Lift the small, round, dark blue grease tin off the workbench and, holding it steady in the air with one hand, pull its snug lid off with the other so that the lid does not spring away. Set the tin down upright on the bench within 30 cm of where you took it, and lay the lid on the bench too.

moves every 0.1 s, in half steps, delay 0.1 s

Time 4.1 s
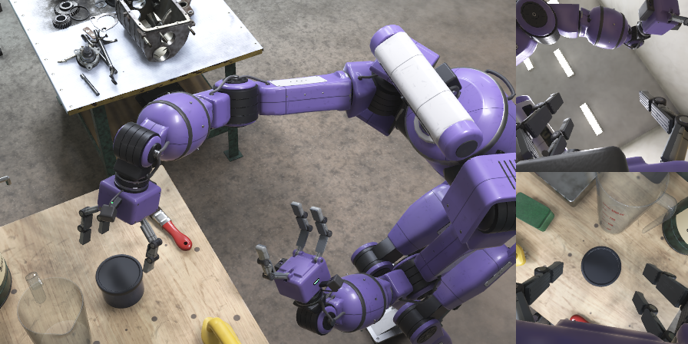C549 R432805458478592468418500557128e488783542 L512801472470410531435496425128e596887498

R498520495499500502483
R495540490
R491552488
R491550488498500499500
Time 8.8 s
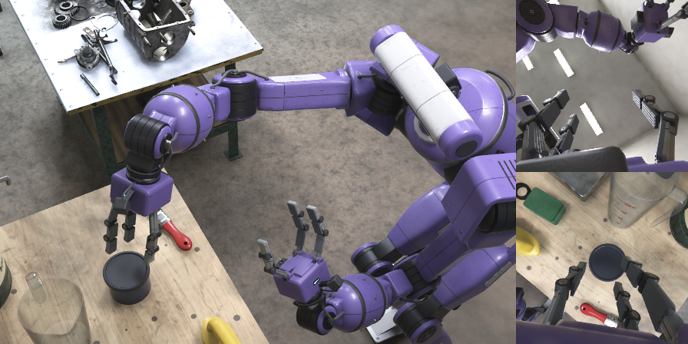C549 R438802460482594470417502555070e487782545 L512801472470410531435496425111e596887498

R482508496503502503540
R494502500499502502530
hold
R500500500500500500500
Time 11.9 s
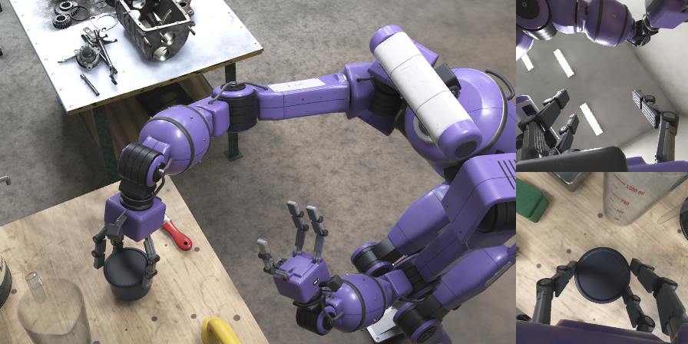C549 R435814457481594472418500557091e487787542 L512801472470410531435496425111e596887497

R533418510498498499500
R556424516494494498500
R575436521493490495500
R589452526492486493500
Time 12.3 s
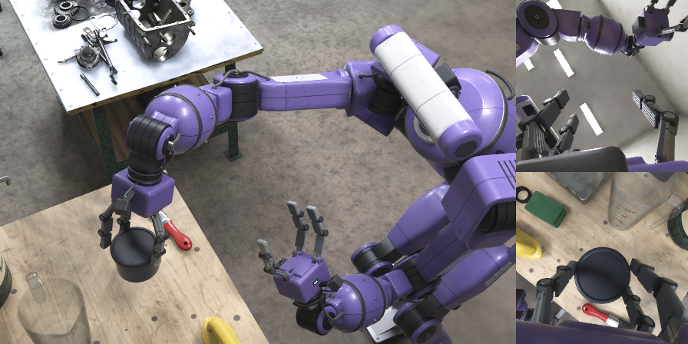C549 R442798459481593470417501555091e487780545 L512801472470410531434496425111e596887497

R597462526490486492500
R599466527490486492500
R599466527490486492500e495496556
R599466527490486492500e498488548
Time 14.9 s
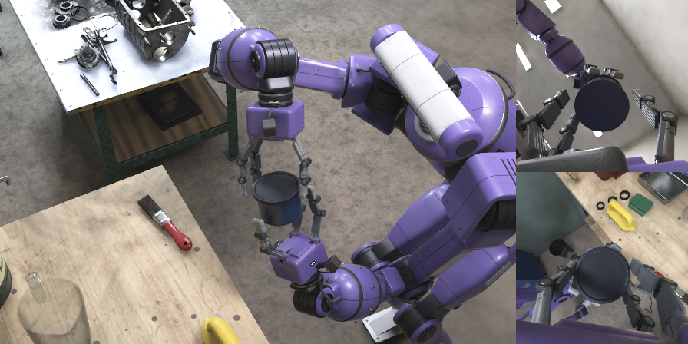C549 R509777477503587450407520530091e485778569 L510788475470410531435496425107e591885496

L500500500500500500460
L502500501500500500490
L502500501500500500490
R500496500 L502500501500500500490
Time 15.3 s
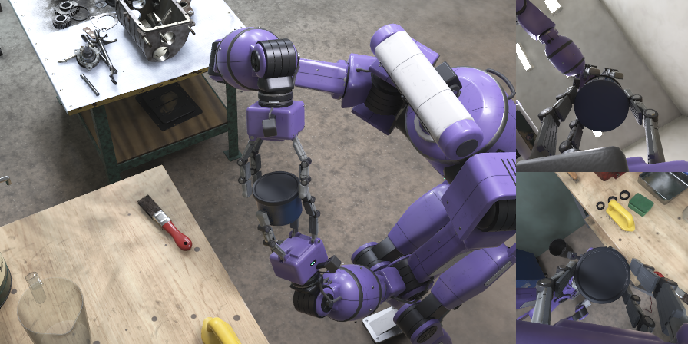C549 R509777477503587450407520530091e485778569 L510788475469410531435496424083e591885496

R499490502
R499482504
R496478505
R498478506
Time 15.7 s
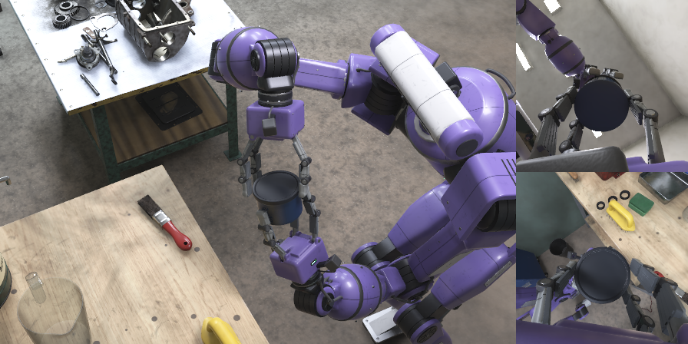C549 R509776478503587450407521530091e485777569 L510788475469410531435496424083e591885496

R499482504
R499480504
R495470507e507472509
R495460509e512458515
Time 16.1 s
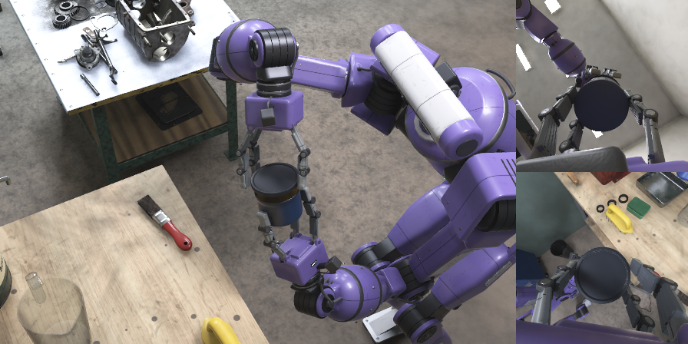C549 R509771479503587450407521530091e485774568 L510788475469410531435496424083e591885496

R495456509e510466508
R495460507e508474501
R496478505
hold
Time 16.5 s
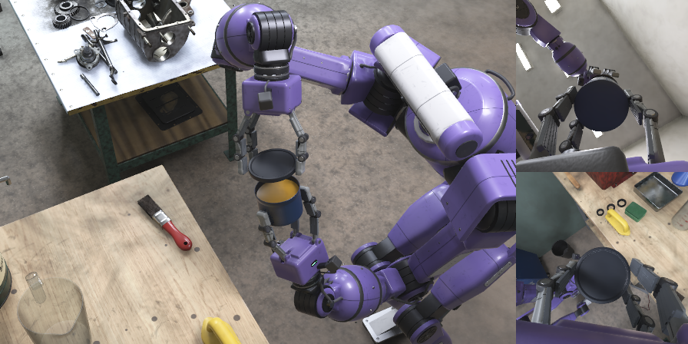C549 R507763480503587450407521530091e488767570 L511788475469410531435496424083e591886495

hold
hold
R485504488504500499500e503490492
R466510475510500502500e506482489
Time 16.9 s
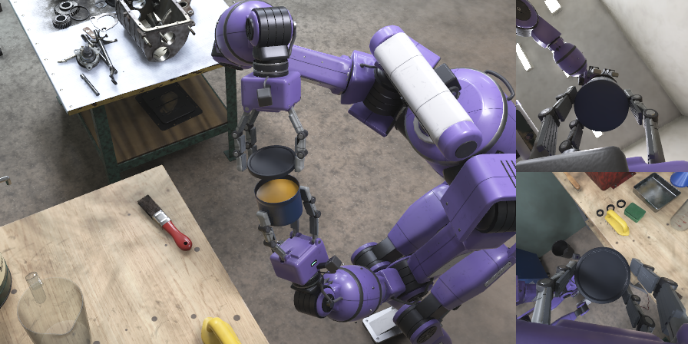C549 R507762480503587450407520530091e488766570 L510788475469410531435496424083e591886495

R452514463514500503500e508478473
R439520457516500504500e510474465
R430528452520500503500e513474447
R428540451521502506500e514476443
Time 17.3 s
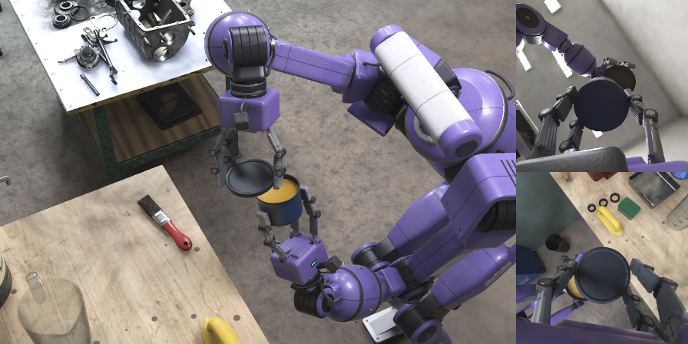C549 R495766472502592461407516532091e490761564 L510788475469410531435496424083e591886496

R436558454519502507500e509490450
R445572463515502505500
R456586474514502503500 L499496502
R466596477514500503500
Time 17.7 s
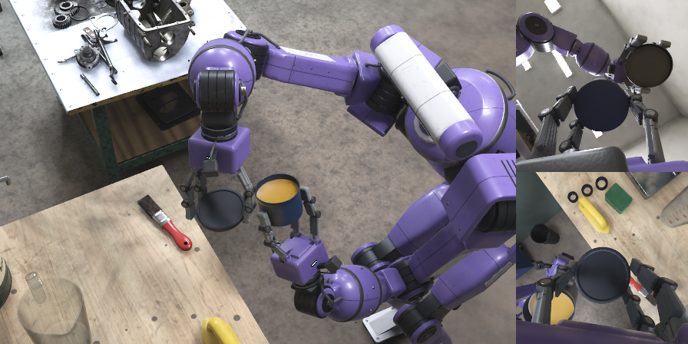C549 R482779463500597474407509534091e491760553 L511788475469410531435496424083e591886496

R471598479511500504500
R474596482511500504500
R476596483512500502500
R474596482512502502500
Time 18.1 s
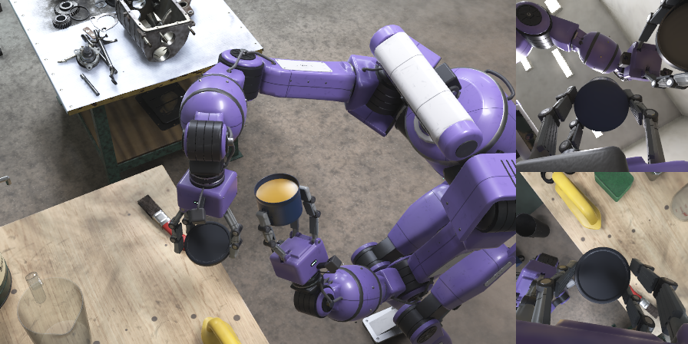C549 R476800459498599484406504535091e489768547 L510788475469410531435496424083e591886495

R478590484510502502500
R483580489506500502500
R488570491
R491558495
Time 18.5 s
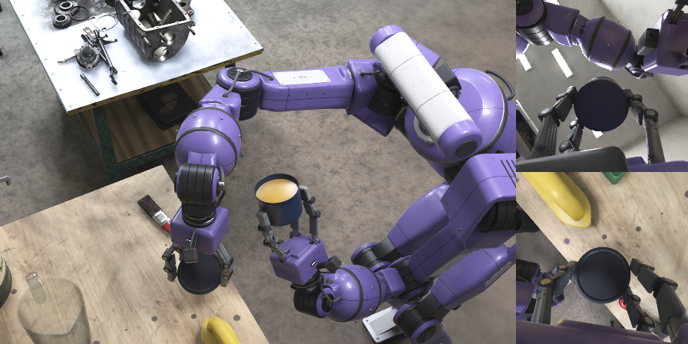C549 R471819455497599490407500535091e489777542 L510788475469410531435496424083e591886495

R495546496500500500500
R496534499
R500522500
R500514500
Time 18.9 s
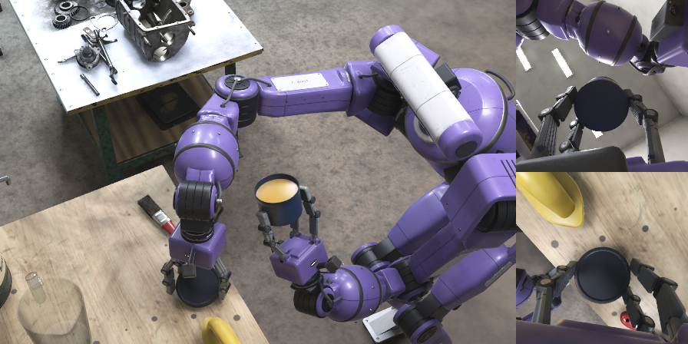C549 R470829455497599490406500535091e487782542 L510788475469410531435496424083e591886495

hold
hold
R500498500 L500498500
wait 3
R500500500500500500519
hold
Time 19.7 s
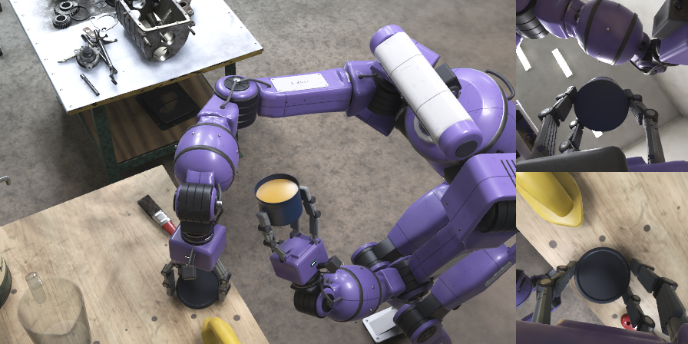C549 R470830455497599490407500536091e487783542 L510788475469410531435496424083e591886495

hold
hold
R502500501
hold
hold
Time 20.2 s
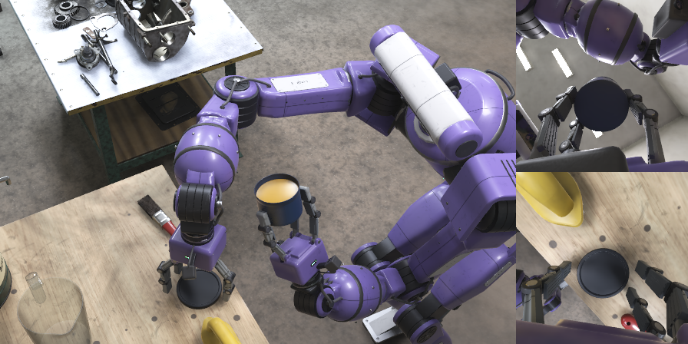C549 R470830455497599490406500535110e487783542 L510788475469410531435496424083e591886495

R500486500
R500468500
R504444501
R509426505497500501500
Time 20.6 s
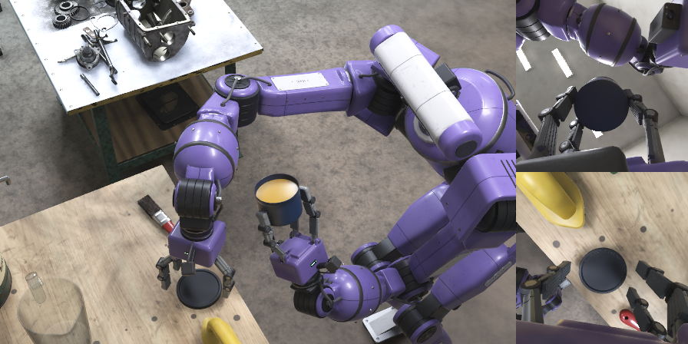C549 R470825455497599490407501536110e488782542 L510788475469410531435496424083e591886495

R516410510489500500500
R525404520485500499500
R530400523484500498500
R532400522482500498500
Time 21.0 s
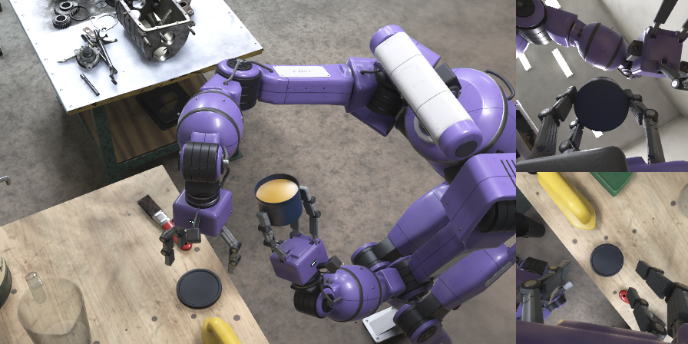C549 R474806458497598482407503535110e488774546 L510788475469410531435496424083e591886495

R532402522482500498500
R532402522482500498500
R537404526482500498500
R542408530482500498500
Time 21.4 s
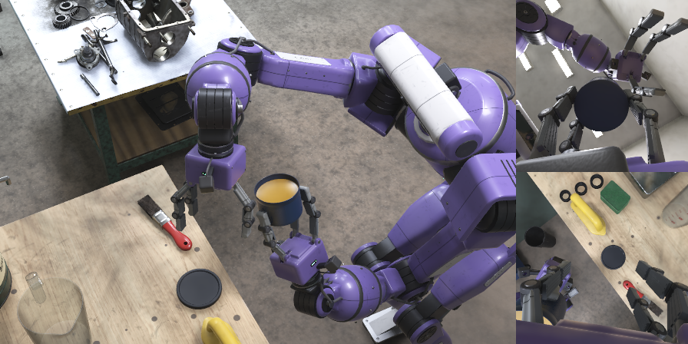C549 R481784463498595468407509535110e488767555 L510788475469410531435496424083e591886495

R554422539480500497500
R568438548479500499500e502488571
R576454555479500499500e503494580
R580466556478498496500e505500580
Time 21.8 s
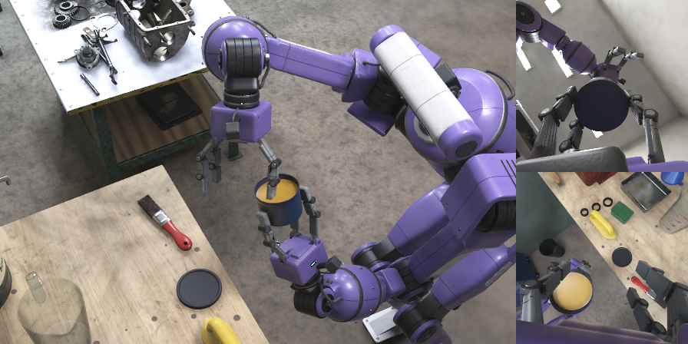C549 R494768472498589454407515533110e489762567 L510788475469410531435496424083e591886495

R570500542484498496500
R553534523490498498500
R535554504494498498500
R519558494
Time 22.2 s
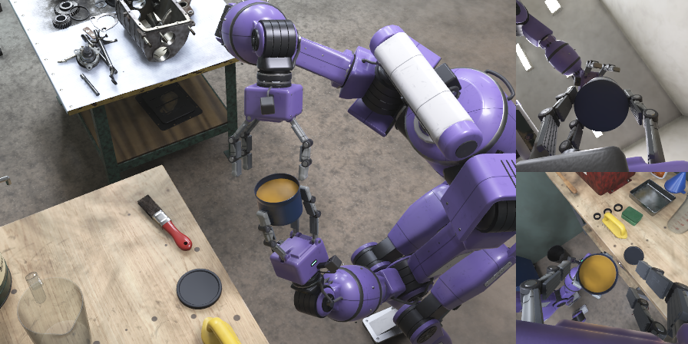C549 R508770480499583444407519531110e490764581 L510788475469410531435496424083e591886495

R507548492
R505536493
R504520495
hold
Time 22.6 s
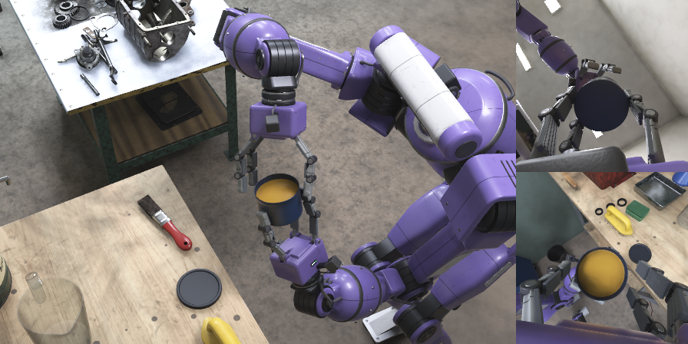C549 R510779478500583444407520530110e489769584 L510788475469410531435496424083e591886495

hold
hold
R499500502500500500460
R499500502500500500460
R500500500500500500460
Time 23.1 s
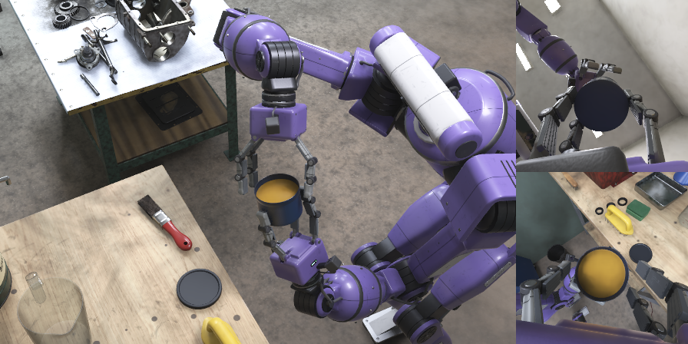C549 R510779478500583444407520530110e488769583 L510788475469410531435496424083e591886495

hold
R502500501500500500460
R502500501500500500460
R500500500500500500490
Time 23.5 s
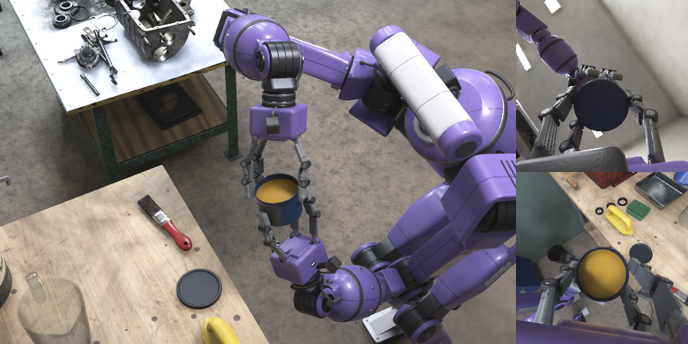C549 R510779478500583444407520530084e488769583 L510788475469410531435496424083e591886495

R500500500500500500490
R500500500500500500490
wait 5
L500500500
hold
hold
hold
L500500500
hold
hold
hold
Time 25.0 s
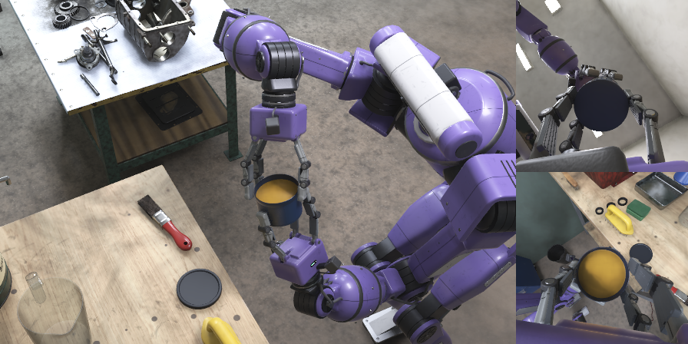C549 R510780478500583444407520530084e488769583 L510789475469410531435496424082e591886495

L500498500500500500529
hold
hold
hold
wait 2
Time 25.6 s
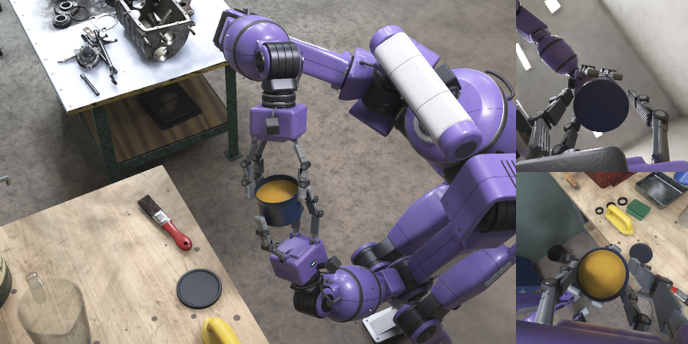C549 R510780478500583444407520530084e488769583 L510788475469410531435496424107e591886495

L502502501
R499488504 L503516497
R496478505 L506534494
R484472503 L510552491
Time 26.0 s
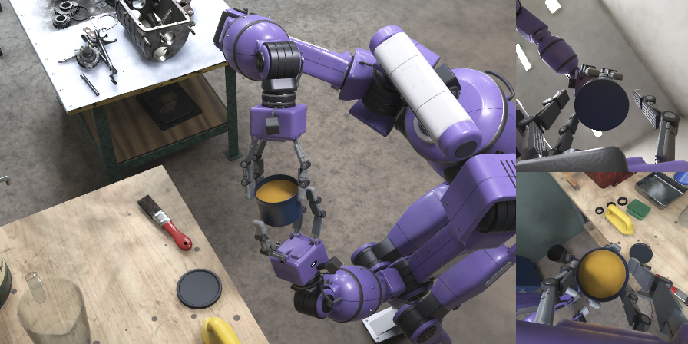C549 R510779478500583444407520530084e488769583 L511790475469410531435496424112e591886496

R469472497 L513562488
R449480488 L524556487
R432492482 L533542491
R419502477 L536526494
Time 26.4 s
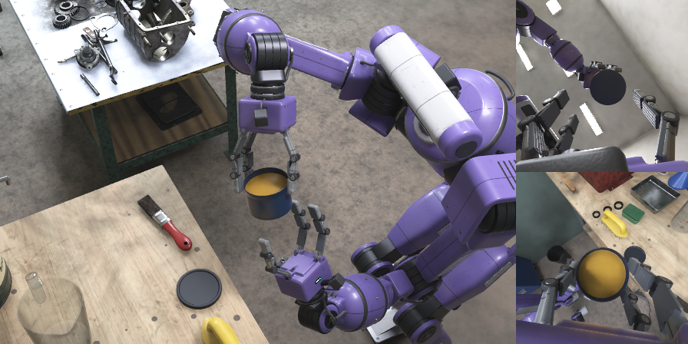C549 R503774477500583444407520530084e488768582 L514802472469410531435496424112e598888498

R410506474499502502500 L532518494
R404516472503508503500 L520510497
R402526471507512505500
R404534472510516508500e498496463
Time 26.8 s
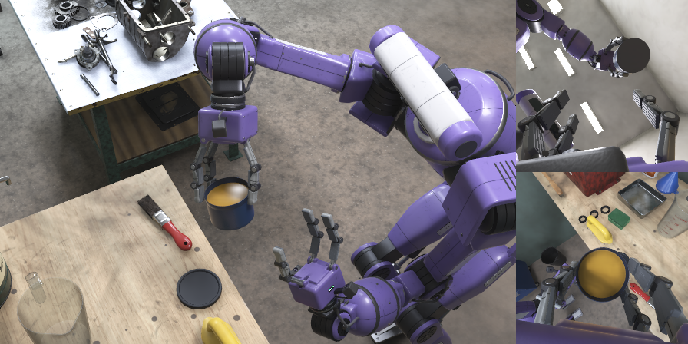C549 R484776472499584445407520532084e487771576 L520806471469410531435496424112e604889499

R406540472512516509500
R408540473509516510500
R408542473509518510500
R406542472512518509500
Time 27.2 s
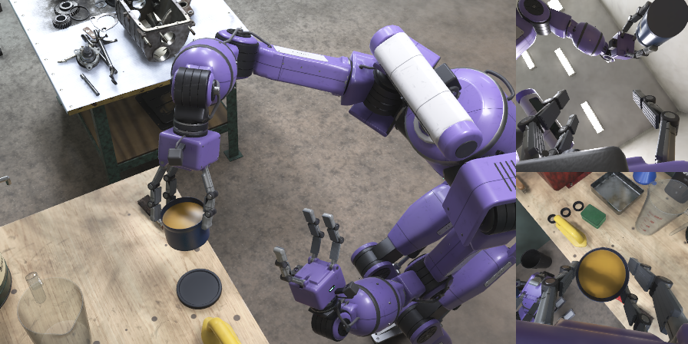C549 R463785465489588453411512543084e486771566 L521806471469410531435496424112e604889499

R408542471512516509500
R416552474510514508500
R425562477507514509500
R442572483504510506500
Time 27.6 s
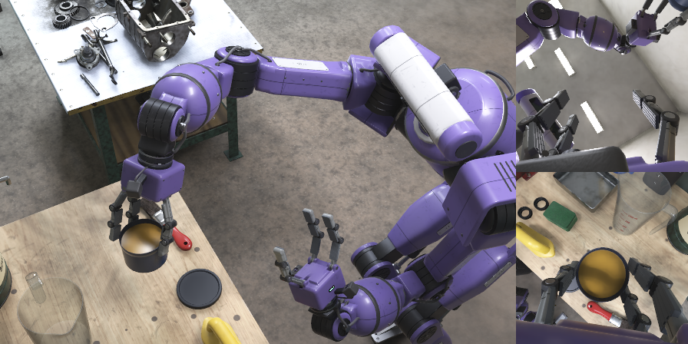C549 R443796459480591463416503554084e487773553 L520806471469410531435496424112e604889499

R460574488
R473568492
R483558494499500502500
R491544497
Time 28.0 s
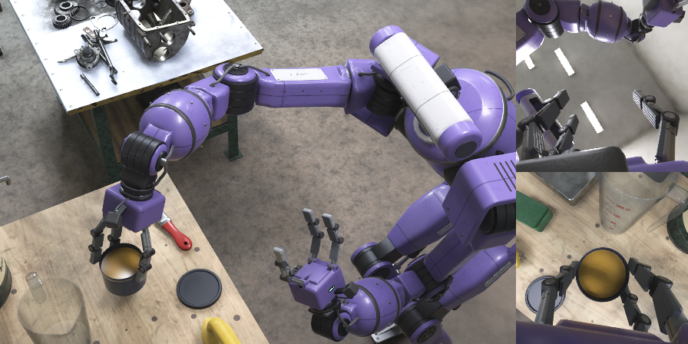C549 R433812456476591466418500558084e486780548 L520806471469410531435496424112e604889499

R494532498
R496518501
R497512501
hold
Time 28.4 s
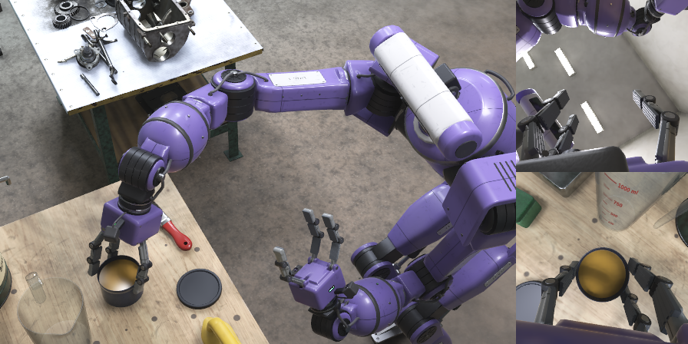C549 R431820456476591466418500557084e486784548 L520806471469410531435496424112e604889499

hold
hold
R500498500
hold
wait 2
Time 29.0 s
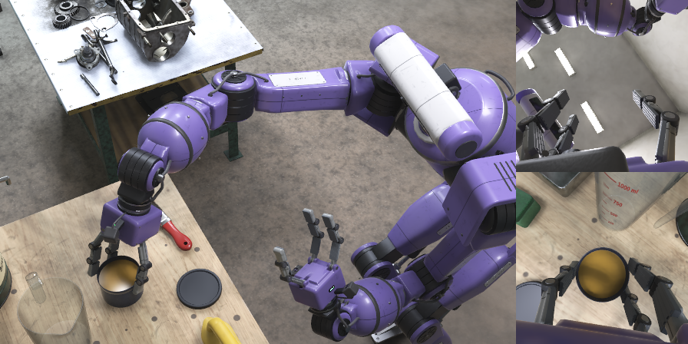C549 R431820456476591466418500558084e486784548 L520806471469410531435496424112e604889499

hold
hold
hold
hold
R500500500500500500526
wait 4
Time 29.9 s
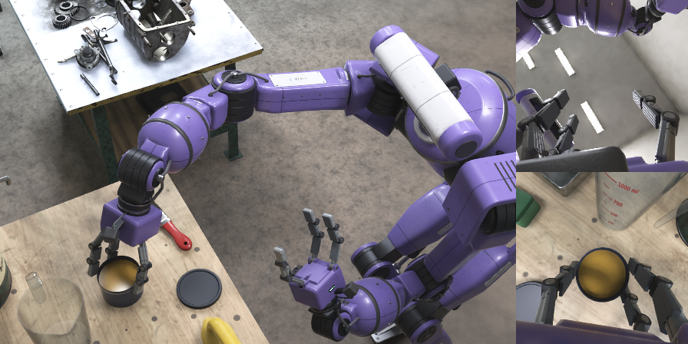C549 R431820456476591466418500558084e486784548 L521806471469410531435496424112e604889499

hold
hold
hold
R500498500
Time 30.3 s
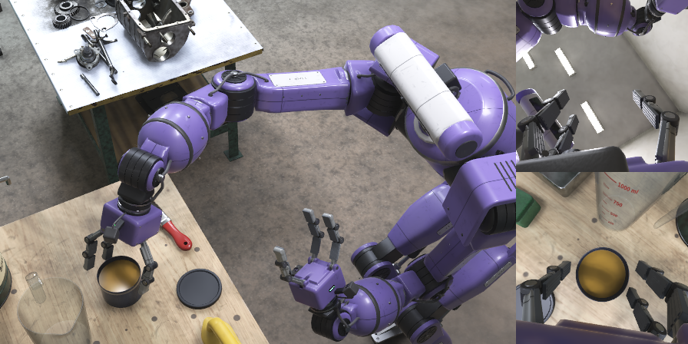C549 R431820456476591466418500558110e486784548 L521806471469410531435496424112e604889499

R501488503
R504472506
R507454511
R508440518
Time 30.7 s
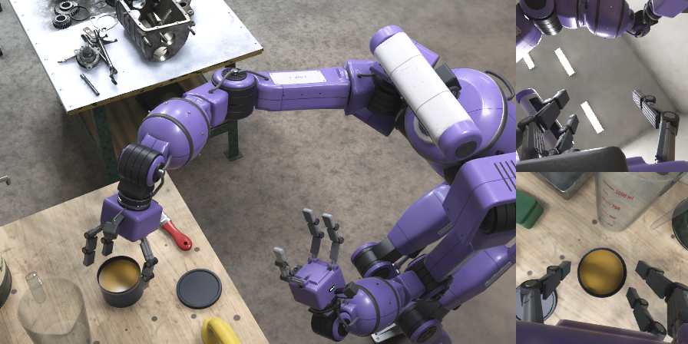C549 R431816456476591466418500557110e486783548 L520806471469410531435496424112e604889499

R513430530
R517428542
R518430551
R519440554
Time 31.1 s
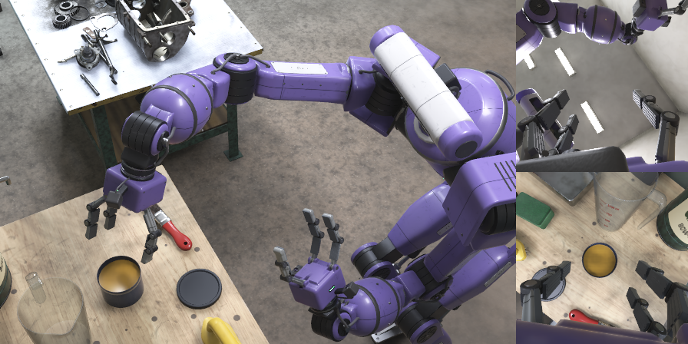C549 R434801464476591466418500558110e486776553 L521806471469410531435496424112e604889499

R517448548
R513456541
R512464532
R508472524
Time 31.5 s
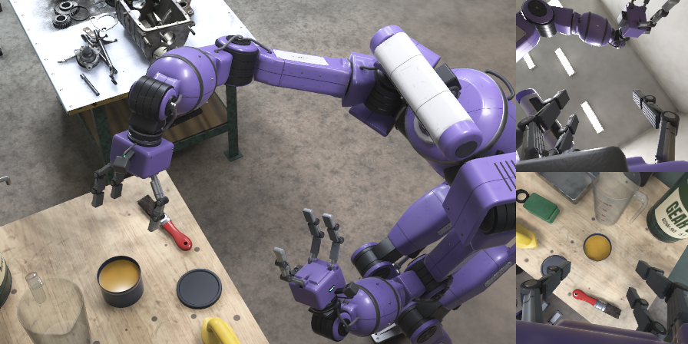C549 R437790474475591466418500558110e486771562 L521806471469410531435496424112e604889499

R503486514
R501496504
hold
hold
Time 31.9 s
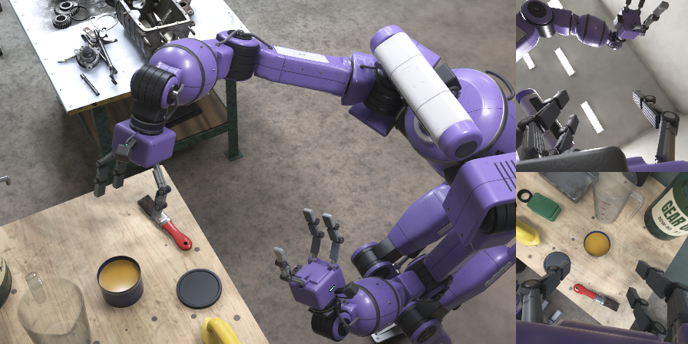C549 R438787476476591466418500558110e487770565 L520806471469410531435496424112e604889499

hold
hold
hold
hold
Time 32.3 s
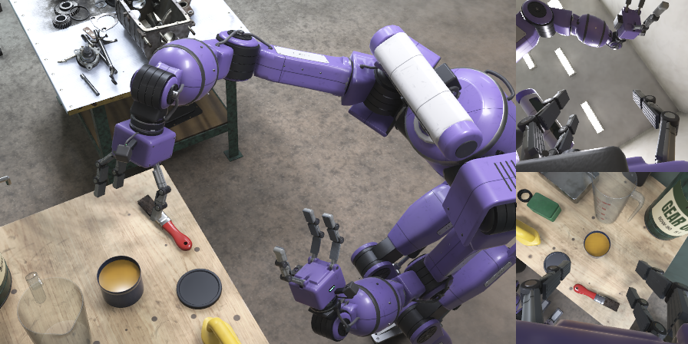C549 R438787476476591466418500558110e487770565 L521806471469410531435496424112e604889499

hold
hold
hold
hold
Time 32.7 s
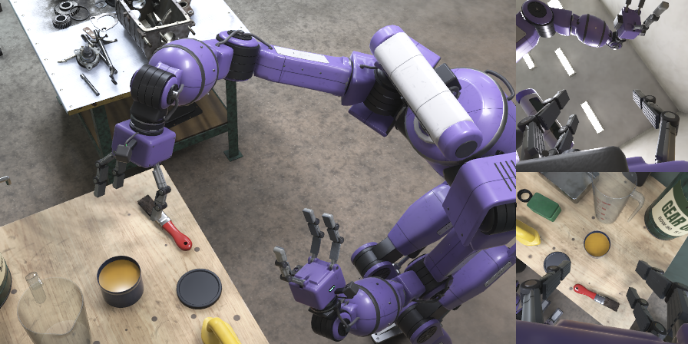C549 R438787476476591466418500558110e487770565 L521806471469410531435496424112e604889499

done
